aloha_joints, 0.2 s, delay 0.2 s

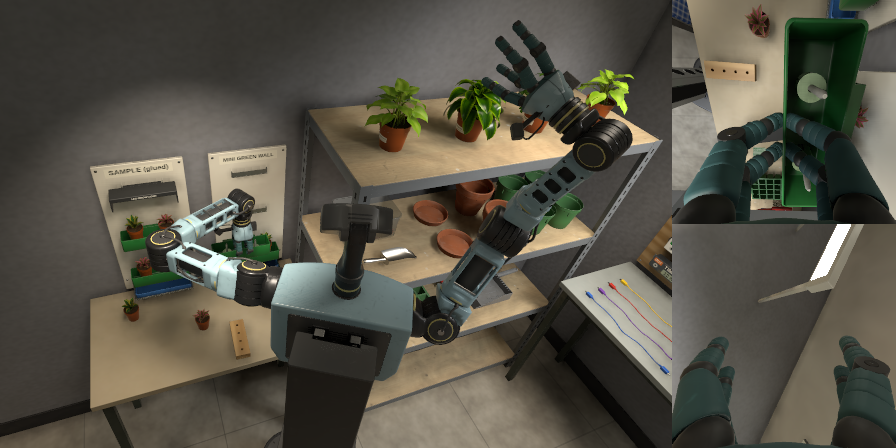R joints 157 19 -9 46 71 -90 -23, 168 -192 1157, 53 78 33, -65 13 75, 112, tips 19 -66 131, 19 66 131, -19 66 131, -19 -66 131. L joints 65 79 -70 108 -96 88 60, 425 383 283, -1 0 -100, 85 52 -1, 0, tips 18 6 130, 19 -6 131, -19 -6 130, -19 6 130. Torso joints 840. Base. Camera -650 2 1421, 75 5 -66, 16 -98 11
[1.130, 1.378, -1.219, 1.881, -1.669, 1.529, 1.040, 0.00, 0.018, 0.006, 0.130, 0.019, -0.006, 0.131, -0.019, -0.006, 0.130, -0.019, 0.006, 0.130, 2.747, 0.328, -0.149, 0.811, 1.243, -1.579, -0.395, 1.00, 0.019, -0.066, 0.131, 0.019, 0.066, 0.131, -0.019, 0.066, 0.131, -0.019, -0.066, 0.131, 0.840, 0.000, 0.000, 0.000]

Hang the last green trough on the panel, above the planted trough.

[1.318, 1.056, -1.184, 1.535, -1.701, 1.736, 0.989, 0.00, 0.018, -0.020, 0.112, 0.019, 0.033, 0.097, -0.019, 0.032, 0.098, -0.019, -0.032, 0.098, 2.749, 0.328, -0.149, 0.812, 1.244, -1.580, -0.393, 1.00, 0.019, -0.066, 0.131, 0.019, 0.066, 0.131, -0.019, 0.066, 0.131, -0.019, -0.066, 0.131, 0.840, 0.000, 0.000, 0.000]
